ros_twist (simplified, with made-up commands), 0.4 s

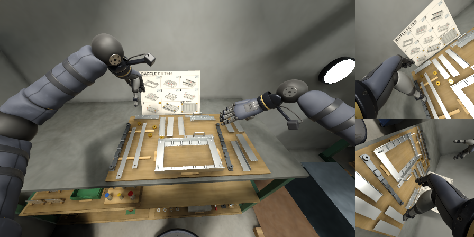R 546 -271 1031, 49 -5 -87, -10 99 -12, 96, tips 15 -12 123, 21 106 124, 4 106 125, -13 107 122, -28 104 102. L 589 163 1137, 0 0 -100, -100 0 0, 96, tips 15 12 123, 21 -106 124, 4 -106 125, -13 -107 122, -28 -104 102. Base. Camera 135 -1 1399, 76 0 -65, -1 -100 0

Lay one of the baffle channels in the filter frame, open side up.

right_twist: {linear: {x: -0.133, y: -0.031, z: -0.007}, angular: {x: 0.13, y: 0.78, z: -0.14}}
right_gripper: {position: 0.096}
right_thumb: {thumb_x: 0.000, thumb_y: 0.000, thumb_z: 0.000}
right_index: {index_x: 0.000, index_y: 0.000, index_z: 0.000}
right_middle: {middle_x: 0.000, middle_y: 0.000, middle_z: 0.000}
right_ring: {ring_x: 0.000, ring_y: 0.000, ring_z: 0.000}
right_little: {little_x: 0.000, little_y: 0.000, little_z: 0.000}
left_twist: {linear: {x: 0.000, y: 0.000, z: 0.000}, angular: {x: 0.00, y: 0.00, z: 0.00}}
left_gripper: {position: 0.096}
left_thumb: {thumb_x: 0.000, thumb_y: 0.000, thumb_z: 0.000}
left_index: {index_x: 0.000, index_y: 0.000, index_z: 0.000}
left_middle: {middle_x: 0.000, middle_y: 0.000, middle_z: 0.000}
left_ring: {ring_x: 0.000, ring_y: 0.000, ring_z: 0.000}
left_little: {little_x: 0.000, little_y: 0.000, little_z: 0.000}
cmd_vel: {linear: {x: 0.000, y: 0.000}, angular: {z: 0.000}}
